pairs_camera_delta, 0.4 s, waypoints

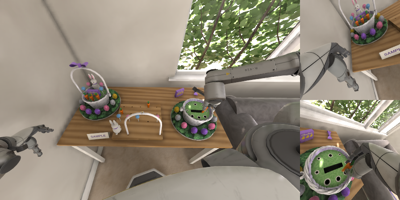R 352 47 640, 0 66 75, 80 -45 39, 15, tips 16 33 134, 26 65 136, 7 64 136, -11 45 62. L -543 214 527, 0 66 76, 30 72 -63, 104, tips 9 10 133, 25 -112 135, 6 -113 135, -11 -113 131. Base. Head -17 49. Camera 723, 0 -66 -75

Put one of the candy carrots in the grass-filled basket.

R: position x=+28 y=+23 z=+2 rotation rx=-0.3 ry=-0.1 rz=-0.2 grip=-15 thumb thumb_x=+1 thumb_y=+8 thumb_z=-2 index index_x=-1 index_y=-4 index_z=-1 middle middle_x=+0 middle_y=-5 middle_z=-2 ring ring_x=+0 ring_y=-1 ring_z=+1 | L: position x=-1 y=+0 z=+1 | base forward=+0 left=+0 turn_left=+0.0 | head pan=+0.2 tilt=+0.0
